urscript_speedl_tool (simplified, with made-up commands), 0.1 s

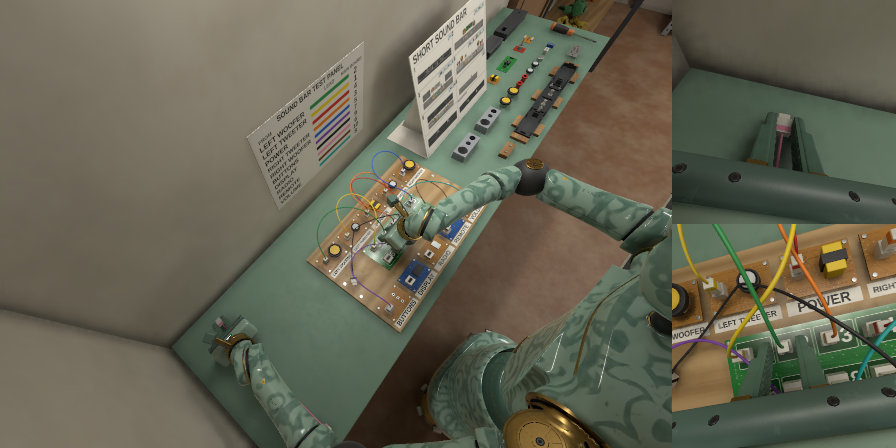R 97 820 417, -38 87 31, 64 0 77, 26. L -374 851 169, -66 53 53, 63 0 78, 17. Base. Camera 869, -6 87 49, 100 6 0

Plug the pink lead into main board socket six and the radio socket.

right: speedl(in_tool([0.001, -0.005, -0.045, 0.00, 0.00, 0.00]), a=5)
right: rq_move(194)
left: speedl(in_tool([0.034, -0.001, -0.021, 0.00, 0.00, 0.00]), a=5)
left: rq_move(255)
set_base([0.000, 0.000, 0.00])
